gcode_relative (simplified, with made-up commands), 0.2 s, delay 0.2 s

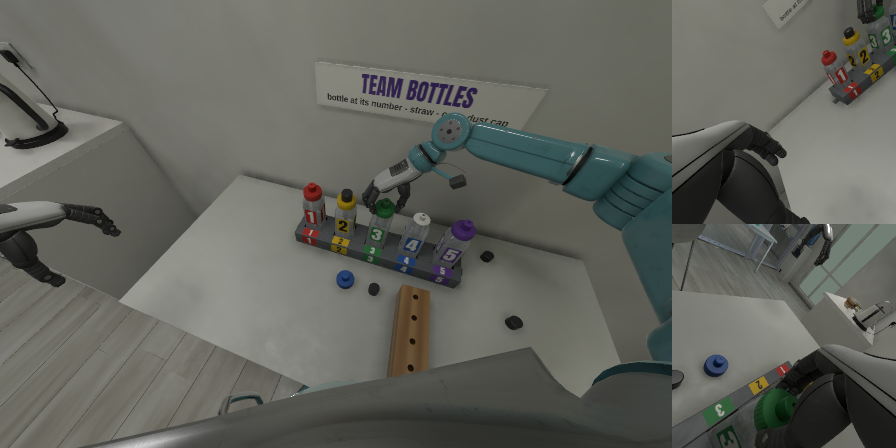R 489 -205 194, -1 0 -100, 16 99 0, 44, tips 16 15 124, 22 73 125, 5 75 125. L 397 373 293, 0 0 -100, -90 43 0, 85, tips 15 3 124, 21 -97 125, 4 -97 125. Base. Camera 127 -13 622, 61 -11 -78, -18 -98 0

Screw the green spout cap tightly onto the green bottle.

T1 G91 G1 X0.4 Y0.4 Z-0.1 A-0.2 B0.0 C-15.4 S29.0
T2 G91 G1 X0.0 Y0.0 Z0.0 A0.0 B0.0 C0.0 S84.5
